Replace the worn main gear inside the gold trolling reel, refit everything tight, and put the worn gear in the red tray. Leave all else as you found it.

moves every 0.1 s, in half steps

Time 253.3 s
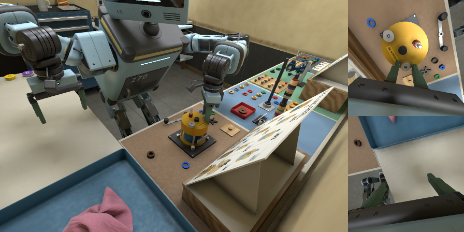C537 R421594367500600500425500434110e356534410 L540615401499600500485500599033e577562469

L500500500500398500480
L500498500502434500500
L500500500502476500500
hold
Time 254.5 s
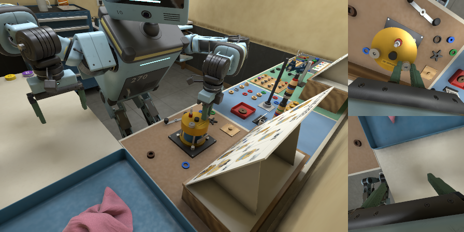C537 R421594367500600500425500434110e356534411 L540615401500600500567500574022e577564468

L500500502498612502500
L500500502500612502500
L500500502500612500500
L500500502500612502500
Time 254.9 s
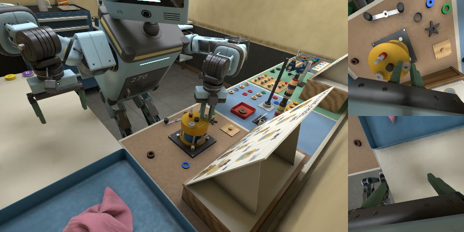C537 R421595367500600500425500434110e356533410 L540615401500600500600500499022e577566468

L500500502500612502500
L500500502500612500500
L500500502500610500500
L500500502500612502500e502502502
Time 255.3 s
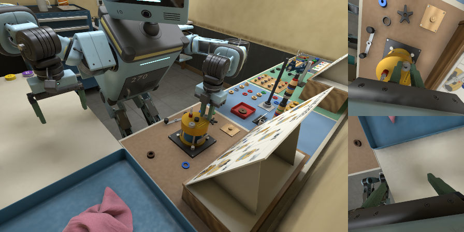C537 R421595367500600500425500434110e356533410 L540616401500600500566500425022e578568468

L500500502500610502500
L500500502500610500500
L500500502500612500500
L500500502500612500500
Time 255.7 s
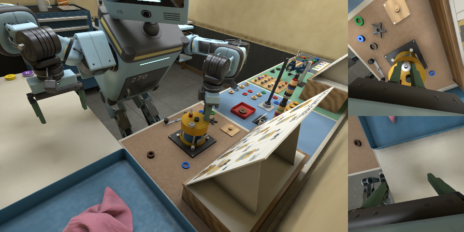C537 R421595367500600500425500434110e356533410 L540616401500600500489500401022e578569468

L500500502500612500500
L500500502500612500500
L500500502500612502500
L500500502500612502500e500498500
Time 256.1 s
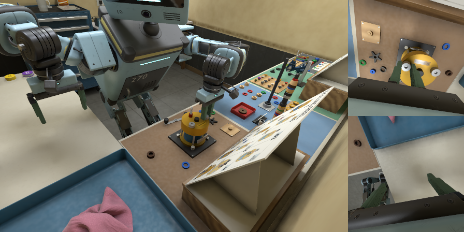C537 R421595367500600500425500434110e356533410 L540616401500600500425500434022e578571468

L500500502500610500500
L500500502500610500500
L500500502500602502500
L500500502500564502500
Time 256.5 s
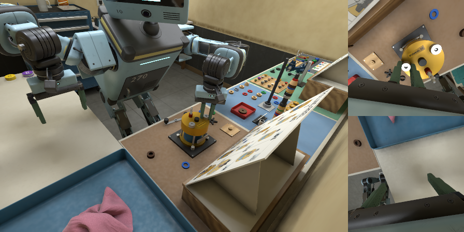C537 R421595367500600500425500434110e356533410 L540616401500600500400500509022e578571468

L500500502500524500500
hold
hold
L500500502500498500511
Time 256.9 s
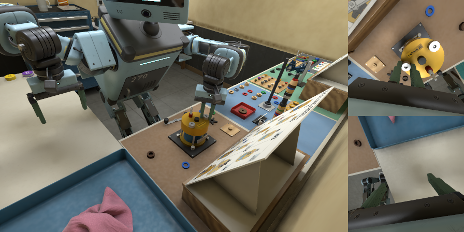C537 R421595367500600500425500434110e356533410 L540616401500600500402500519022e578571468

L500500502502490500500
L500500502502452500500
L500500500500412500500
L500500500500394500500
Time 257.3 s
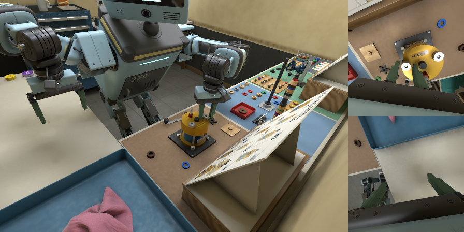C537 R421595367500600500425500434110e356533410 L540616401500600500404500473033e578571468

L500500500500392500500
L500500500500392500500
L500500500500392500500
L500500500500390500500e498488498
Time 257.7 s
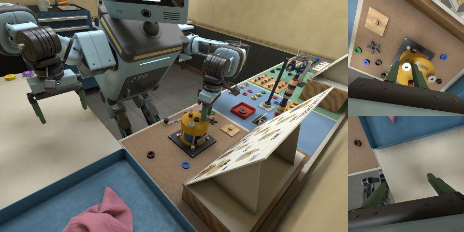C537 R421595367500600500425500434110e356533410 L540616401500600500455500411033e578571468

L500500500502390500500
L500500500500390500500
L500500500500390500500
L500500500500390500500
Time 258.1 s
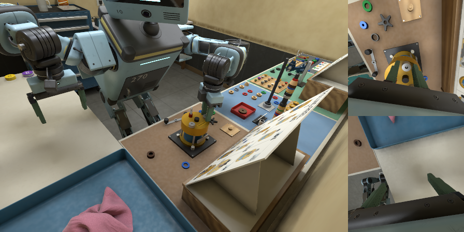C537 R421594367500600500425500434110e356533410 L540616401499600500537500407033e578569468

L500500500502392500500
L500500500502392500500
L500500500500392498500e498484500
L500500500500392498500
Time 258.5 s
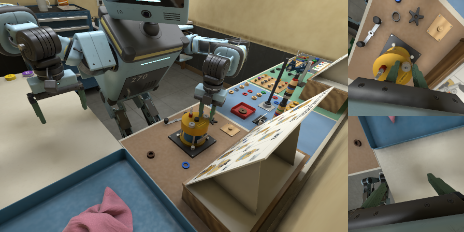C537 R421595367500600500425500434110e356534410 L540616401500600500589500454033e578567468

L500498500500390500500
L500498500500390500500
L500500500502392500500
L500502500502390500500
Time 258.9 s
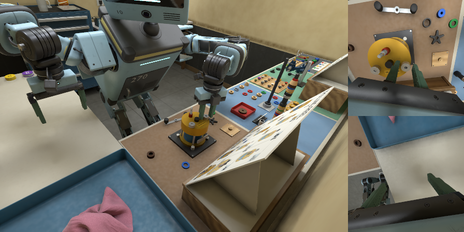C537 R421594367500600500425500434110e356534410 L540616401499600500589500545033e578566468

L500500500500390498500
L500500500500390498500
L500500500500392500500
L500500500500392500500
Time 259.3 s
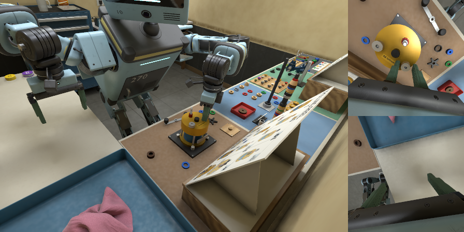C537 R421594367500600500425500434110e356534410 L540616401500600500526500596033e577564469

L500500500500392500500e498484502
L500500500500390500500
L500500500502396500480
L500500500502436500500
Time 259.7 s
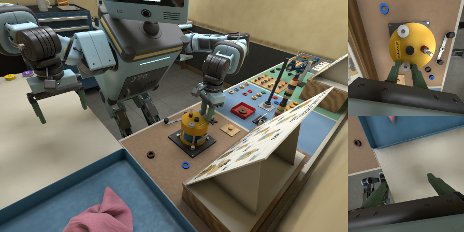C537 R421595367500600500425500434110e356533410 L540616401500600500452500588024e577561469

L500500498500476500500
L498500502500496500500
L498500502500510500500
L498500502500550500500
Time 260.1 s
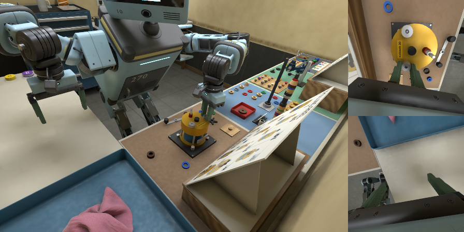C537 R421595367500600500425500434110e356533410 L540616401500600500454500589022e577561469

L498500502500590500500
L498500502500608500500
L498500502500612502500
L498500502500614502500
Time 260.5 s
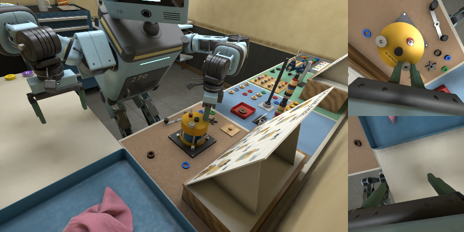C537 R421595367500600500425500434110e356533410 L540616401500600500521500598022e577564469

L498500502500612502500e502506500
L498500502500612500500
L498500502500614500500
L498500502500614502500
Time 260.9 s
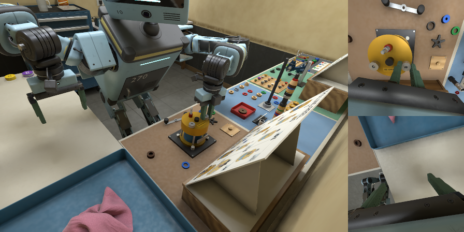C537 R421594367500600500425500434110e356534410 L540616401500600500592500540022e577565468

L500500502500610502500
L500500502500612502500
L500500502500612502500
L500500502500612502500e502502502
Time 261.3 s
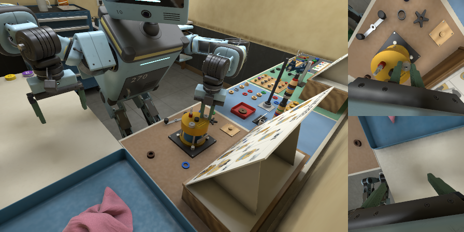C537 R421594367500600500425500434110e356534410 L540616401500600500591500458022e577568468

L500500502500612502500
L500500502500610502500
L500500502500610502500
L500500502500610500500
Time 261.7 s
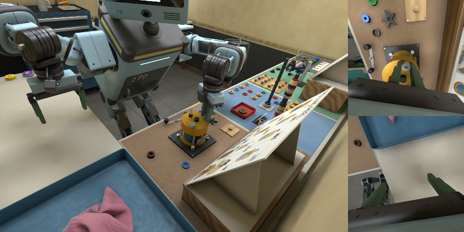C537 R421595367500600500425500434110e356533410 L540616401500600500539500408022e578569468

L500500502500610500500
L500500502500610500500
L500500502500610500500
L500500502500608500500
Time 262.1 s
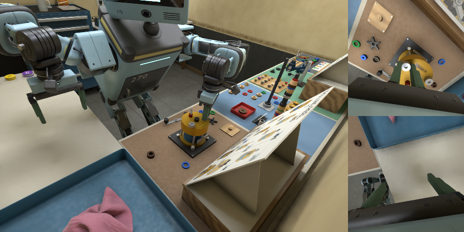C537 R421595367500600500425500434110e356533410 L540616401500600500449500414022e578571468

L500500502500610500500
L500500502500610502500e502500502
L500500502500608502500
L500500502500608502500
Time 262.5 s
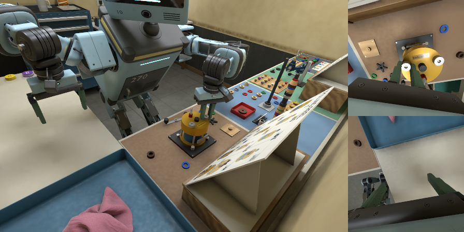C537 R421595367500600500425500434110e356534410 L540616401500600500402500480022e578571468

L500500502500602500500
L500500502500564500500
L500500502500522500500
hold
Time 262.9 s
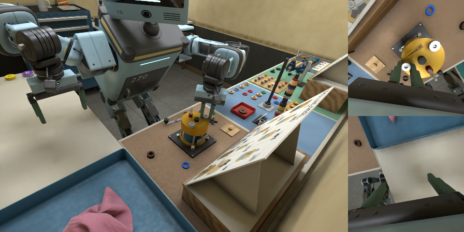C537 R421594367500600500425500434110e356534410 L540616401500600500402500520022e578572467

hold
L500500502500498502511
L500500502500488502500
L500500500500450500500
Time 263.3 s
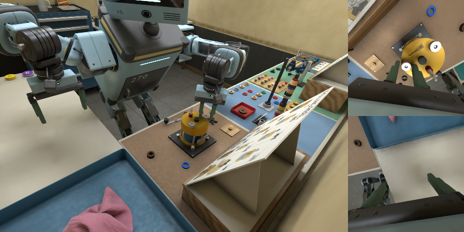C537 R421594367500600500425500434110e356534410 L540616401500600500401500511033e578572468

L500500498500412500500
L498500500500396500500
L500500500502394500500e500488502
L500500500502394500500
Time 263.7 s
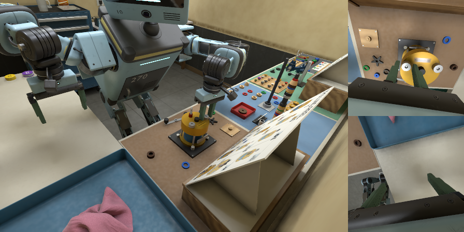C537 R421594367500600500425500434110e356533410 L540616401500600500422500438033e578571468

L500500500500394500500
L500500500500394500500
L500500500500394498500
L500500500500394498500
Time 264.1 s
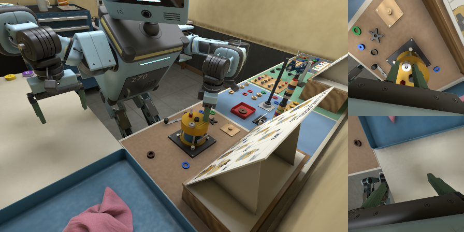C537 R421594367500600500425500434110e356533410 L540616401500600500491500400033e578570468

L500500500500394500500
L500500500500394500500
L500500500500394500500
L500498500500392500500
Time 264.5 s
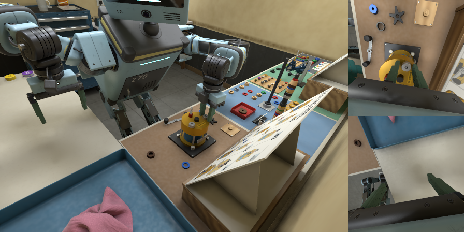C537 R421594367500600500425500434110e356533410 L540616401500600500566500425033e578569468

L500498500500392500500e500488502
L500500500500394500500
L500500500500400500480
L500500500500438500500
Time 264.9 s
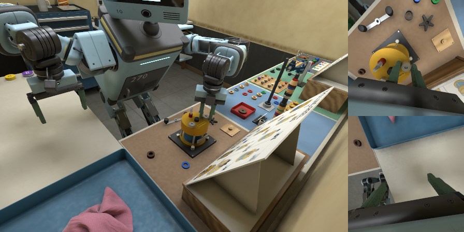C537 R421595367500600500425500434110e356533410 L540616401500600500600500491023e578567468

L500500500500476500500
L500500500500496500500
L500500500500510500500
L500500500500546500500
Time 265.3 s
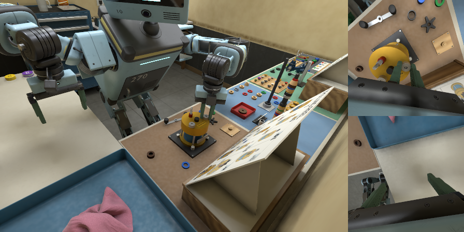C537 R421595367500600500425500434110e356533410 L540616401500600500599500488022e578567468

L500500500500582500500
L500500500500598500500
L498500500500600500500
L498500500500600500500e500502500
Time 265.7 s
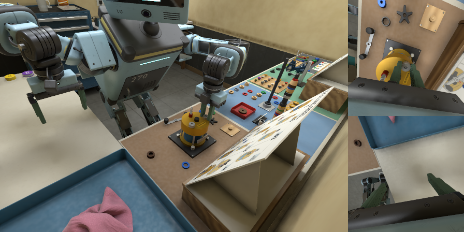C537 R421595367500600500425500434110e356533410 L540616401500600500566500425022e578569468

L498500500500600502500
L498500500500600502500
L498500502500600502500
L498500502500600500500
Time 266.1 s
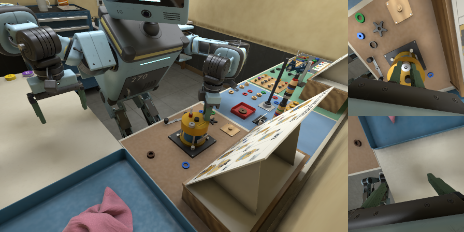C537 R421595367500600500425500434110e356533410 L540616401500600500496500400022e578570468

L498500502500600500500
L498500502500600502500
L498500502500600502500e500498500
L498500502500600500500
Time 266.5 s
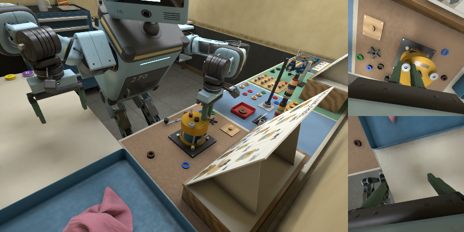C537 R421594367500600500425500434110e356533410 L540616401500600500428500431022e578571468

L498500504500598500500
L498500504500592502500
L500500504502582502500
L500500502500580500500
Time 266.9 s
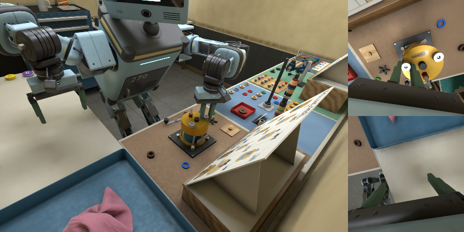C537 R421595367500600500425500434110e356533410 L540616401500600500400500491022e578572468

L500500502500574500500
L500500502500546500500
L500500500500518500500
hold
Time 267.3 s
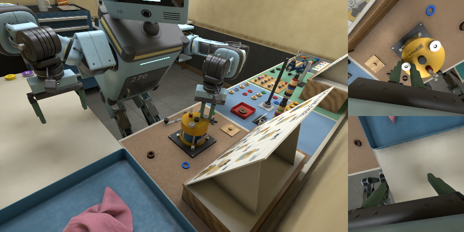C537 R421594367500600500425500434110e356533410 L540616401500600500402500518023e578572468

hold
L500500500500502500512
hold
hold
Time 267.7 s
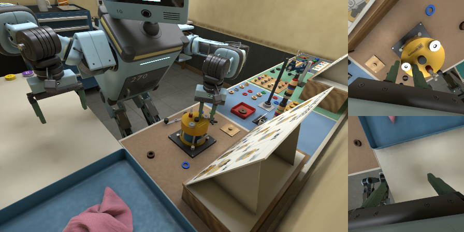C537 R421594367500600500425500434110e356533410 L540616401500600500402500519035e578572468

hold
L500490500
L500472500
L505468510500490500504
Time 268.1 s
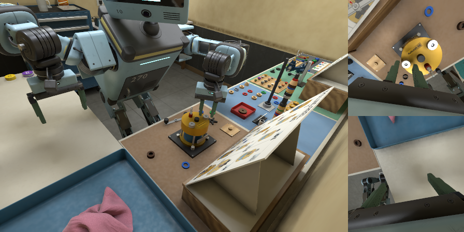C537 R421594367500600500425500434110e356533410 L540613401500600500402500519035e577571468

L517482529500472500500
L528504547500446500511
L537524564500420500500
L539536566502402500519e545512566
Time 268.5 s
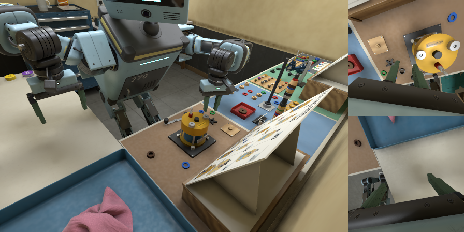C537 R421595367500600500425500434110e356533410 L547614413500600500405500470035e585571477

L535542562502396500500e539512564
L531548556500394500525
L529556554500392500500
L526562547502398500500
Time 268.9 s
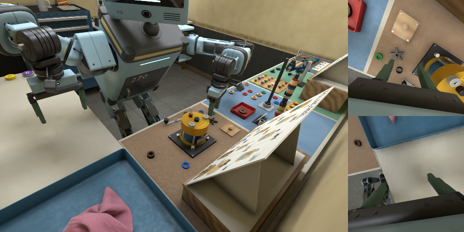C537 R421594367500600500425500434110e356534410 L554626425500600500456500410062e592576490

L522574539502404500500
L517570527500422500500
L507554514500452500500
L502534506500478500500
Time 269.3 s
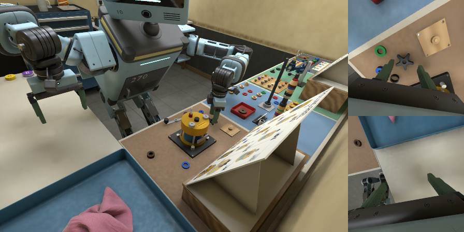C537 R421594367500600500425500434110e356534410 L557639431500600500503500400062e595583497

L500514500
L500502500500498500500
Le500494500
hold
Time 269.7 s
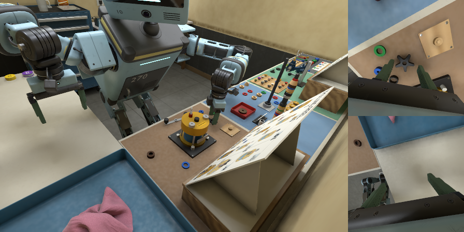C537 R421594367500600500425500434110e356533410 L557640431500600500505500400062e595584498

hold
L500508498
L500516498
L498518500
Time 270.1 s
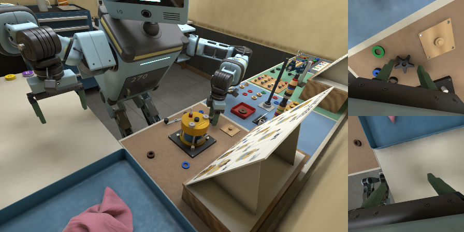C537 R421595367500600500425500434110e356533410 L557642430500600500505500400062e595585498

L498514500
L500508500
L500504500500500500476
hold
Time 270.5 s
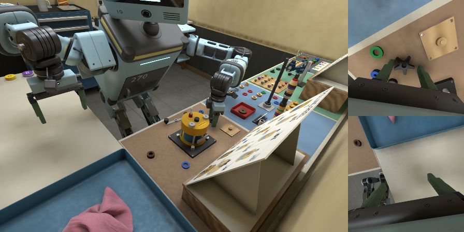C537 R421594367500600500425500434110e356533410 L556644430500600500505500400062e594586497

hold
hold
hold
hold
hold
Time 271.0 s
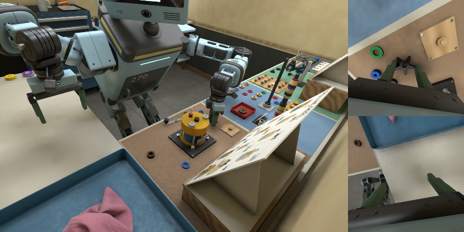C537 R421594367500600500425500434110e356533410 L556644430500600500505500400048e594586497

hold
L500496500500498500500
L500480500500490500500
L500462500500476500500
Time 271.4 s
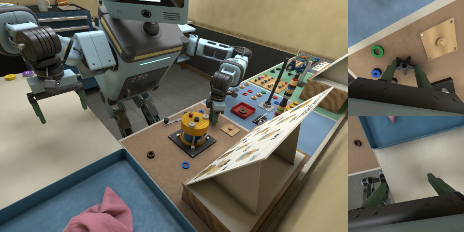C537 R421594367500600500425500434110e356533410 L556642430500600500508500400048e595585497

L494444496500448500500
L487434489502420500500e497464484
L481434485502406498500
L479442483500400498500
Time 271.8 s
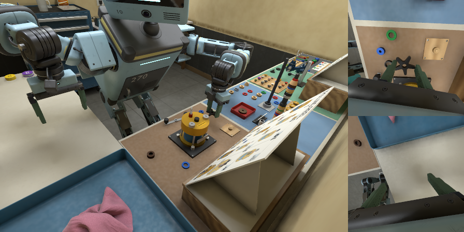C537 R421595367500600500425500434110e356533410 L554629428500600500559500419048e594578494

L477450481500398500500
L475454479500396500500
L475458477500396500500e485466471
L473462477500398500500
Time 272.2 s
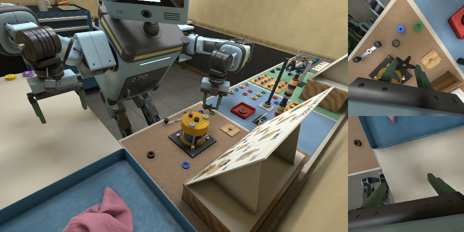C537 R421595367500600500425500434110e357533410 L548618424500600500599500484048e591572488

L471464477500398500500
L469464476500398500500
L469466474500398500500
L467468472500396500500
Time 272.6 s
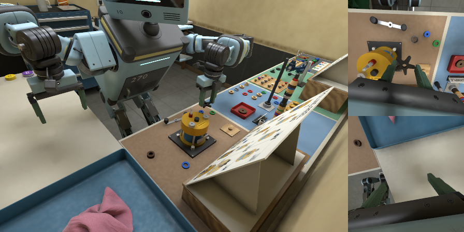C537 R421594367500600500425500434110e357533410 L542610418500600500581500559048e586566481

L465470470500398500500e470466464
L462470468502398500500e466460464
L458470464502396500500
L454474462500400500500
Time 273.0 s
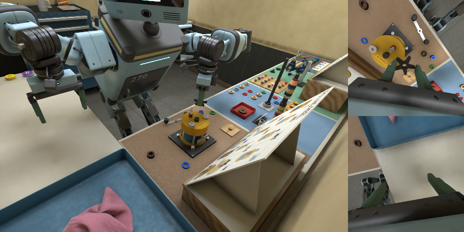C537 R421594367500600500425500434110e356533410 L533603411500600500516500599048e579557473

L452482462500414500500
L458492466500434498500
L475508479500458500500
L490518492498482500500
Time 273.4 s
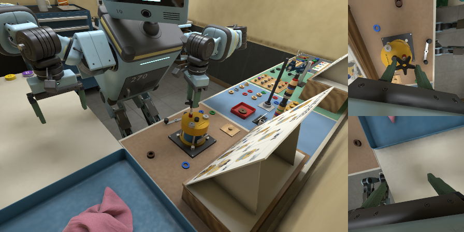C537 R421595367500600500425500434110e356533410 L525602404500600501465499594048e571554465

L500514500
L500504502500500500500
L500500500
hold
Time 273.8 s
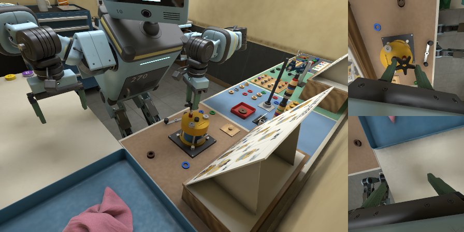C537 R421594367500600500425500434110e356533410 L525604404500600500463500593048e571555465

hold
L502504500
L502510500
L502512500
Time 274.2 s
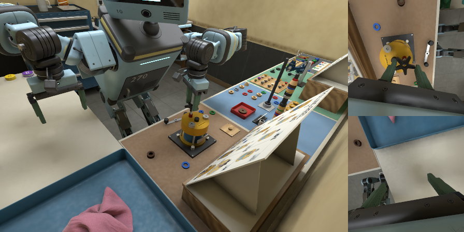C537 R421594367500600500425500434110e356533410 L525605404500600500463500593048e571555465

L502510500
L500508500
L500510500
L500510500
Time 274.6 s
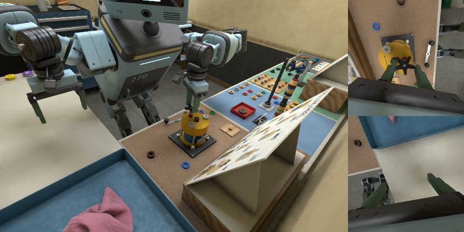C537 R421594367500600500425500434110e356533410 L525607404500600500463500593048e572556465

L500510500
L500510500
L500510500
L500510500
